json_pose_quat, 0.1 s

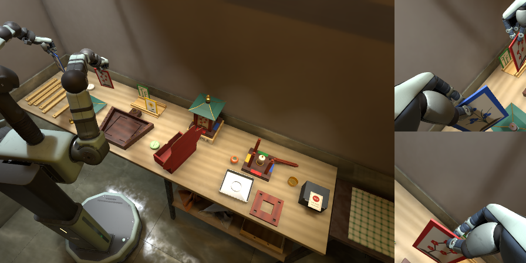R 578 -63 356, 7 21 -98, 95 -31 0, 0, tips 13 31 105, 14 44 105, 5 37 59, -8 35 52. L 584 181 430, -9 -20 -98, -87 50 -2, 0, tips 12 -33 104, 14 -46 105, 6 -36 59, -8 -34 53. Base. Camera -432 -683 1204, 61 4 -79, 11 -99 3
{"right": {"position": [0.578, -0.063, 0.356], "rotation": [0.065, -0.804, -0.585, -0.088], "gripper": 0.000, "thumb": [0.013, 0.031, 0.105], "index": [0.014, 0.044, 0.105], "middle": [0.005, 0.037, 0.059], "ring": [-0.008, 0.035, 0.052]}, "left": {"position": [0.584, 0.181, 0.430], "rotation": [0.088, 0.496, -0.861, 0.064], "gripper": 0.000, "thumb": [0.012, -0.033, 0.104], "index": [0.014, -0.046, 0.105], "middle": [0.006, -0.036, 0.059], "ring": [-0.008, -0.034, 0.053]}, "base": [0.000, 0.000, 0.000]}

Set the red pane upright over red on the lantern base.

{"right": {"position": [0.579, -0.063, 0.356], "thumb": [0.013, 0.034, 0.104], "index": [0.014, 0.041, 0.104], "middle": [0.006, 0.037, 0.060]}, "left": {"position": [0.585, 0.182, 0.430], "rotation": [0.087, 0.496, -0.861, 0.064], "thumb": [0.013, -0.036, 0.104], "index": [0.014, -0.044, 0.105], "middle": [0.005, -0.036, 0.059], "ring": [-0.009, -0.034, 0.054]}, "base": [-0.002, -0.008, -0.001]}
